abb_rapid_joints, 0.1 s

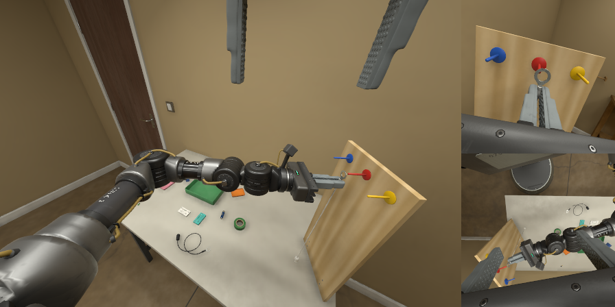R joints 161 -1 -124 72 67 106 -59, 316 9 1541, 0 0 -100, 0 100 0, 110. L joints 81 19 -87 109 -1 -11 -98, 505 -159 1274, 19 -98 0, -98 -19 0, 5. Torso joints 835. Base. Head 16 32. Camera 136 25 1553, 81 24 -53, 28 -96 0
T_ROB_R: MoveAbsJ [161.2,-0.5,-124.5,72.2,67.3,106.4,-59.5], vmax, fine, tool0;
T_ROB_R: g_MoveTo 110.0;
T_ROB_L: MoveAbsJ [81.1,19.0,-87.3,109.2,-0.8,-11.1,-98.0], vmax, fine, tool0;
T_ROB_L: g_MoveTo 5.4;
Set_torso [834.7];
Set_base [0.0,0.0,0.0];
Set_head [16.1,32.0];

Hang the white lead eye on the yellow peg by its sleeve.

T_ROB_L: MoveAbsJ [80.4,18.1,-87.3,114.0,-0.7,-16.6,-98.7], vmax, fine, tool0;
T_ROB_L: g_MoveTo 0.1;
